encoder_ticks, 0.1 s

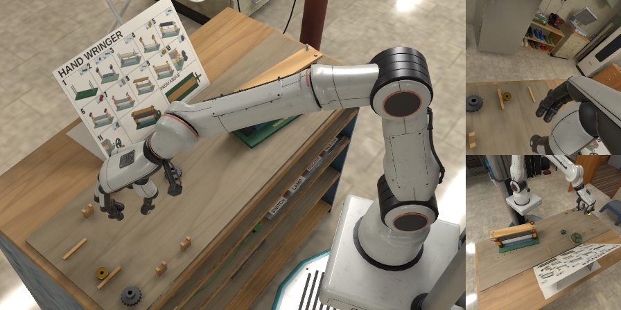R joints -15 10 106 0 32 -21, 647 192 132, 0 -2 -100, 93 37 -1, 37, tips 21 37 176, 34 95 178, 9 96 178, -14 57 94, -30 56 84. Torso joints 410. Camera 212 754 1172, 20 -59 -78, -94 -33 1
1879,2165,3254,2046,2411,1805,37,21,37,176,34,95,178,9,96,178,-14,57,94,-30,56,84,410

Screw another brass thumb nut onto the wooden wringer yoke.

1876,2216,3208,2181,2428,1603,37,21,38,176,34,95,178,9,96,178,-14,57,94,-30,56,84,410
